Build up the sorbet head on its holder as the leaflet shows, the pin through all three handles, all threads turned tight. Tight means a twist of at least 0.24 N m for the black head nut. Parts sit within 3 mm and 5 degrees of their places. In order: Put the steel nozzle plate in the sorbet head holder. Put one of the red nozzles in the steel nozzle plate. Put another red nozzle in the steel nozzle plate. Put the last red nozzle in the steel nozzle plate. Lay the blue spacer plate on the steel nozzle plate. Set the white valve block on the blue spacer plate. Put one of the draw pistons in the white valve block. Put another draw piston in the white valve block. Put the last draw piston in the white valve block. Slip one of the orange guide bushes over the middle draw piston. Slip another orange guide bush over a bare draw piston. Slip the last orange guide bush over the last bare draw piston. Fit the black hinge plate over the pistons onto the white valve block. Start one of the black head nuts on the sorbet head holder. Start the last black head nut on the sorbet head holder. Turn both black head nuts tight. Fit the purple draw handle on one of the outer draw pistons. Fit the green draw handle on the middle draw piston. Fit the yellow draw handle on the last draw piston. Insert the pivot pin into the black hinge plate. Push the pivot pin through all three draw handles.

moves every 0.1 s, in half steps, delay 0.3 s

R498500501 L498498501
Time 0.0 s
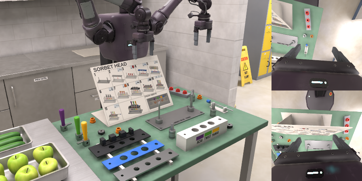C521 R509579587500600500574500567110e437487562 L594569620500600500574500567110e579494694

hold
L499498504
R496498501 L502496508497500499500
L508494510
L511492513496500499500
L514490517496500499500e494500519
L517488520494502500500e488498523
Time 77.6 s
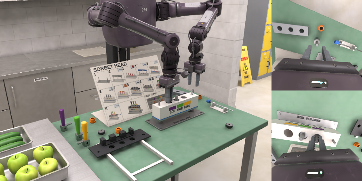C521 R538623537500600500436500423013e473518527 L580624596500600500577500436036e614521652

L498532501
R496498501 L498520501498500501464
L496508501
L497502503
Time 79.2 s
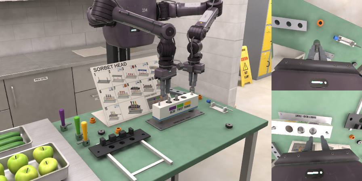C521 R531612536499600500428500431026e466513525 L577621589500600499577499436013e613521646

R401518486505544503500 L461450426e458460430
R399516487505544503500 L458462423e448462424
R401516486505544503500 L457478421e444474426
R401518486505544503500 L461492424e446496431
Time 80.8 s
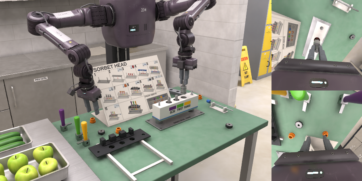C521 R447629523510599514418500558042e387528554 L558605551500600499577500436013e593508611

R504508524500512500500e496490506
hold
hold
hold
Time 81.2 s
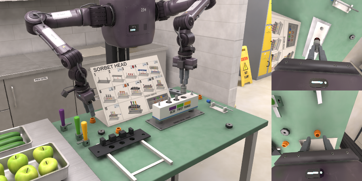C521 R442636534517598512441500581042e381529564 L558605551500600499577500436013e593508611

hold
R501498504
L504498505
L504498505
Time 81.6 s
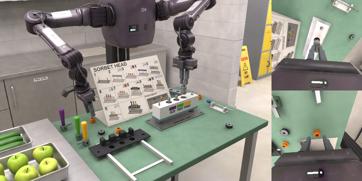C521 R442636535517598512442500582042e381528564 L558605551500600500577500436013e592508611

hold
L501498504
hold
hold
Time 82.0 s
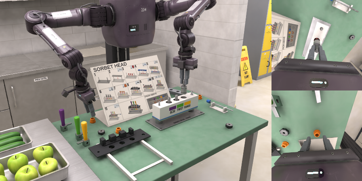C521 R442636535517598512442500582042e381528564 L558605551500600499577500436013e593508611

L501512504
L501526504
L501528504
L501524502
L499530503
L499536504
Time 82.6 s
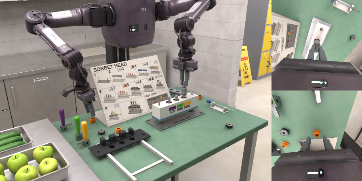C521 R442636535517598512442500582042e381528564 L559607551500600500577500436013e593510611

L501540504
L501538502
L499530504
L501518502e491508490
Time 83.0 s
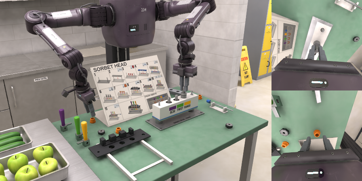C521 R442636535517598512442500582042e381528564 L558615551500600500577500436013e593514610

L501508504
hold
hold
hold
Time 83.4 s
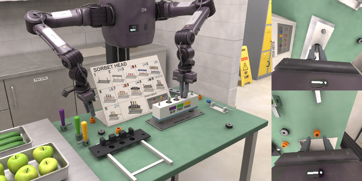C521 R442636535517598512442500582042e381528564 L559622551500600500577500436013e592518608

hold
hold
L501500502
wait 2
R501514504 L501502502500500500513
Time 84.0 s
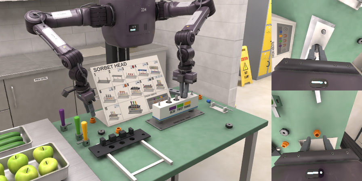C521 R442637535517598512442500582042e381528564 L559623551500600499577500436013e592518608

R502528506
R502530506
R504526505
R504522507
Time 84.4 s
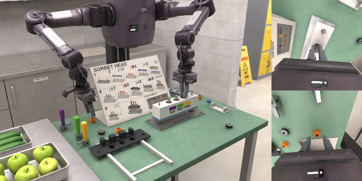C521 R442637535517598512442500582042e381528563 L559623551500600500577500436013e592518608

R504516505
hold
hold
R501498504499502498467
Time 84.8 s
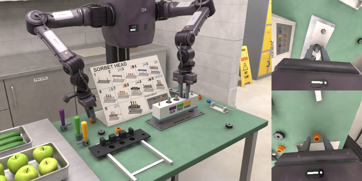C521 R443644535517598512442500582042e384528559 L559623551500600500577500436026e592518608

hold
R499498503500500500500
hold
R501498502
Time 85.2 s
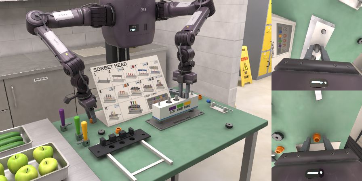C521 R443645536517598512442500582042e384528558 L559623551500600500577500436026e592518608

hold
hold
hold
R501494502 L499494504
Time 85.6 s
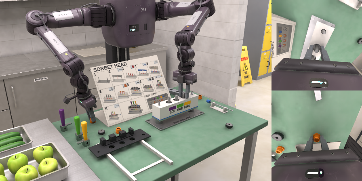C521 R443645536517598512443500582023e384528559 L559623551500600500577500436026e592518608

R501476502 L499476504
R498454494 L502456508
R491444471 L515450527500494500500
R489442447 L530458547500488500516
R514448439 L545488567500482500500e546488557
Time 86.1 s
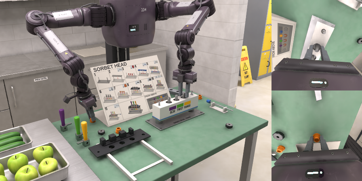C521 R443643535517598512443500582022e383528560 L558621551500600500577500436026e592517608

R546456447 L554518581500478500500e548500564
R573464472 L558530586500476500500
R590470500 L558530588500476500500
R596476517 L554530590500476500500
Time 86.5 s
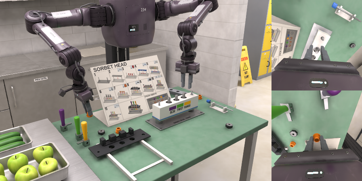C521 R443631525518598512443500582022e383528561 L564613560500600499582499443026e599512618

R596480523 L552530588500476500500
R596480523 L552532588500476500500
R598482523 L553536586501476502500e523532589
R599482525 L551544578503478501500e517536583
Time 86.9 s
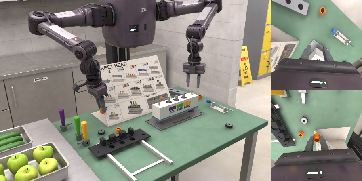C521 R462625523517598512443500582022e391527549 L577620579500600499591499459042e610516636

R599480525 L546548569500482500500e510536568
R596480523 L531544549499486498500e503532549
R594482524 L516538529e500526519
R594482524 L506522511500498500500e499516503
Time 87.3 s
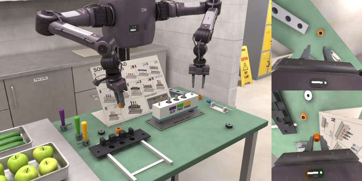C521 R483621528517598512443500582022e404526536 L588629598500600500597500476042e615522656

R596482523 Le499506498
R596480523 L499498503
R596480523
R594480524
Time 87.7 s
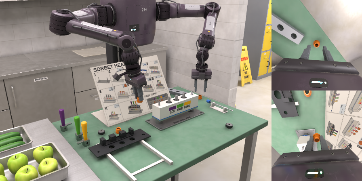C521 R505617534517598512443500582022e423525527 L593637605500600500599500483042e615528663

R594482524
R592482523
R585482521
R566484516
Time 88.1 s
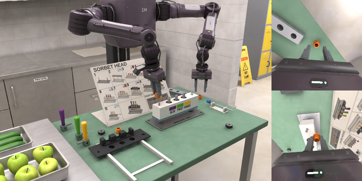C521 R527613539517598512443500582022e444525522 L593637605500600500599500483042e615528664

R544490511
R519494506
hold
R496498499
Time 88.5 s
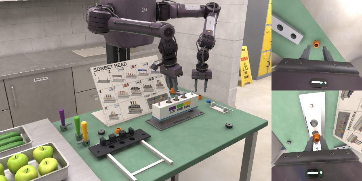C521 R546610543517598512443500582022e463525524 L593637605500600500599500483042e615528664

hold
hold
hold
L496498499
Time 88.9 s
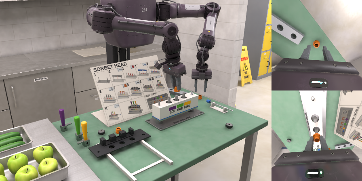C521 R548609544517598512443500582022e465525524 L593637605500600500599500483042e615528664

hold
L496498499
hold
hold
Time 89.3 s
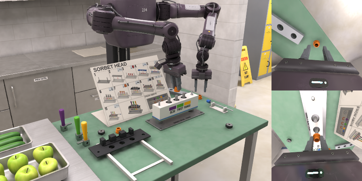C521 R549609544517598512443500582022e465525524 L593637605500600500599500483042e615528664

R496514499
R496528499
R496530501
R496528501
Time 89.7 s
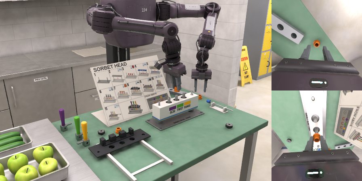C521 R548609544517598512443500582022e465525524 L593637605500600500599500483042e615528663

R496532501
R498536501
R498532501e509512503
R496522501e507504502
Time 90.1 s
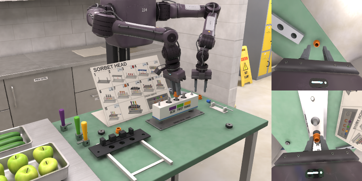C521 R548616544517598512443500582022e466528524 L593637605500600500599500483042e615528663

R496510501
hold
hold
R496500501500500500512
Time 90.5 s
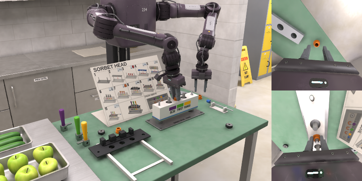C521 R548623544517598512443500582022e467531525 L593637605500600500599500483042e615527663

hold
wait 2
R498494501
R498476501
R491458499498498501508
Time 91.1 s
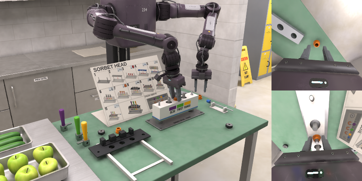C521 R548623544517598512443500582034e467531525 L593637605500600500599500483042e615528663

R465454484497486503500
R439462469497474503500
R419480457497466505500
R405498453496462506500
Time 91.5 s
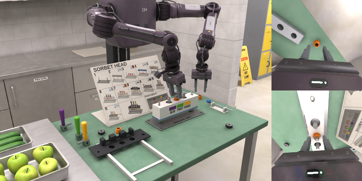C521 R548618544517598511442500582042e466528524 L593637605500600500599500483042e615527663

R403508454494460506500e442480496
R405514453494460506500
R407520455493460504500
R406528457493462504500
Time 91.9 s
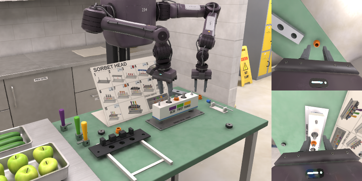C521 R532614535511599512424500565042e453523522 L593637605500600500599500483042e615527663

R407534459492462502500
R408540463492462502500
R410546464492464502500e455506510
R415548465492464502500e455504510
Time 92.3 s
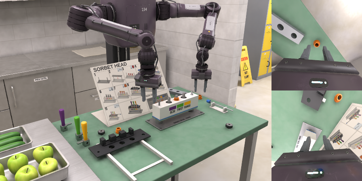C521 R511618524504600509408500539042e440521523 L593637605500600500599500483042e615527663

R417546466492466501500e460508513
R425544470494468500500e456516514 Le499502496
R440534477494476500500e464524512
R457524485496484501500e476518510 Le501500496
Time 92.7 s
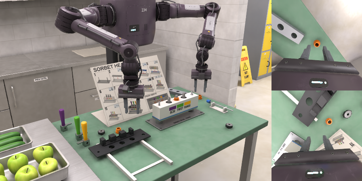C521 R494627516501600505401500515042e427523525 L592637605500600500599500483042e615528663

R479512492498490501500e491506505
R494502500
hold
hold
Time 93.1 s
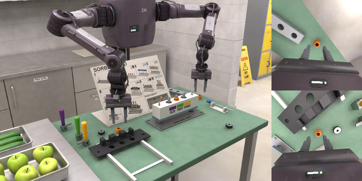C521 R478637509500600500400500493042e419526528 L592637605500600500599500483042e615528664

hold
hold
R498520501
R500540500
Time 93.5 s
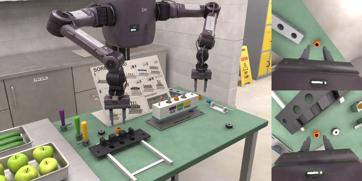C521 R477637509500600500400500491042e418526528 L592637604500600500599500483042e615527663

R499540503
R501528502500500500467
R499514503
hold
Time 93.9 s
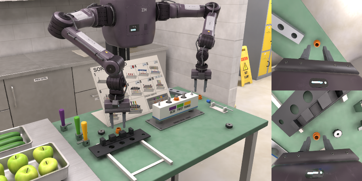C521 R477643509500600500400500491042e420528528 L592637605500600500599500483042e615527663

R499498503
hold
hold
R501496502
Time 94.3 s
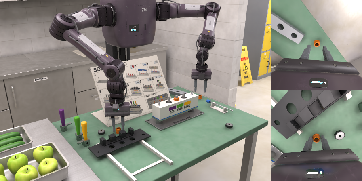C521 R477646509500600500400500491029e421530527 L592637604500600500599500483042e615527663

R503474501
R508450504499496498500
R530436513500482500500
R552432523500466500500
R573432529498456501500
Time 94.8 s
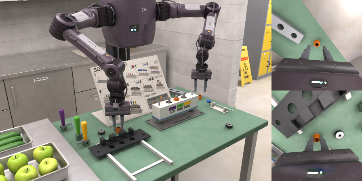C521 R478644509500600500400500491022e421529528 L592637604500600500599500483042e615527663

R582438532501452502500e565468479
R585444533501450502500
R585450535500448500500
R585456540500446500500
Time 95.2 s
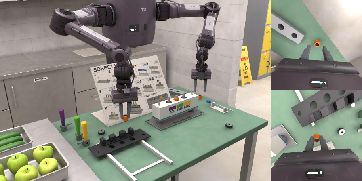C521 R486631512501600500404501473022e424524526 L592637605500600500599500483042e615527663

R587458541500444500500
R590466542500444500500e592474499
R590472544500444500500
R586476545500444500500
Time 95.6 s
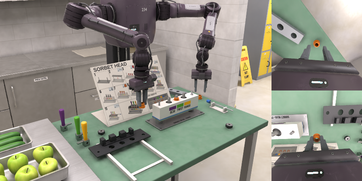C521 R507618521500600500425500434022e440518523 L593637605500600500599500483042e615527663

R582480545501448497500
R562486536501458497500
R542490524500472500500
R519494513500486500500
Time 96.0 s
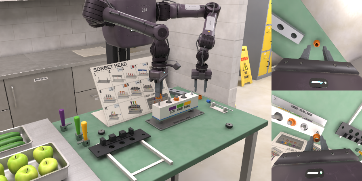C521 R527612531499600499460499408022e460513524 L593637605500600500599500483042e615528663

hold
hold
hold
hold
